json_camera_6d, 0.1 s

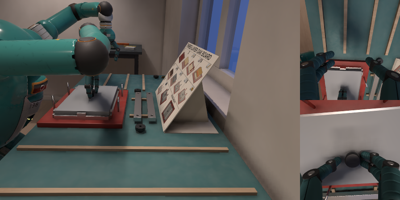R -242 -33 847, -7 93 37, -2 -37 93, 44, tips 0 -29 145, 12 33 146, -12 31 146. L -224 -220 1073, -3 93 36, 100 2 5, 72, tips 0 45 146, 12 -44 147, -12 -44 147. Base. Camera 1178, 4 -93 -36
{"right": {"position": [-0.242, -0.033, 0.847], "rotation": [-0.998, -0.054, -0.045, -0.022, -0.368, 0.930], "gripper": 0.044, "thumb": [0.000, -0.029, 0.145], "index": [0.012, 0.033, 0.146], "middle": [-0.012, 0.031, 0.146]}, "left": {"position": [-0.224, -0.220, 1.073], "rotation": [-0.040, -0.366, 0.930, 0.999, 0.016, 0.049], "gripper": 0.072, "thumb": [0.000, 0.045, 0.146], "index": [0.012, -0.044, 0.147], "middle": [-0.012, -0.044, 0.147]}, "base": [0.000, 0.000, 0.000]}

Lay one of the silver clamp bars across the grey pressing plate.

{"right": {"position": [-0.239, -0.046, 0.843], "rotation": [-0.998, -0.062, -0.029, -0.004, -0.364, 0.932], "gripper": 0.042, "thumb": [0.000, -0.029, 0.145], "index": [0.012, 0.030, 0.146], "middle": [-0.012, 0.030, 0.146]}, "left": {"position": [-0.224, -0.220, 1.073], "rotation": [-0.040, -0.366, 0.930, 0.999, 0.016, 0.049], "gripper": 0.072, "thumb": [0.000, 0.045, 0.146], "index": [0.012, -0.044, 0.147], "middle": [-0.012, -0.044, 0.147]}, "base": [0.000, 0.000, 0.000]}
